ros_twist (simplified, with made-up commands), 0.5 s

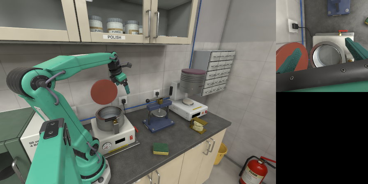R 259 207 388, 35 28 -89, 21 -95 -22, 110. Camera 24 -438 625, 44 82 -37, 88 -47 0

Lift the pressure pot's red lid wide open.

finished: true
